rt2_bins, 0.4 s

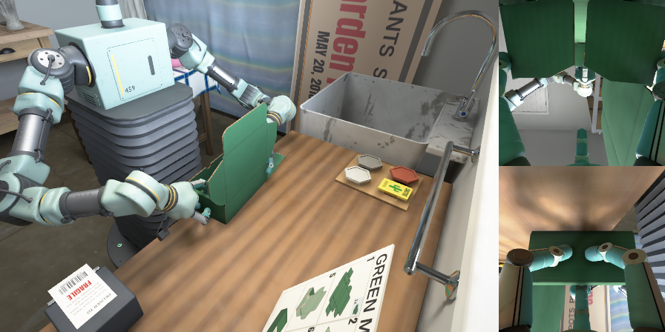R 488 -131 814, -7 71 -71, -90 27 35, 26, tips 0 -23 142, 15 5 139, -21 12 142. L 469 77 864, 3 -97 -26, 84 16 -51, 142, tips 0 94 139, 81 -49 139, -78 -45 142. Base. Camera 931 -494 1362, -49 63 -60, 79 61 0

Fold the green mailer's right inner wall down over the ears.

0 127 130 121 73 123 128 210 128 122 132 138 134 135 118 134 135 128 128 128 128 128 128 0 128 128 128 128 128 128 128 128 128 128 128 128
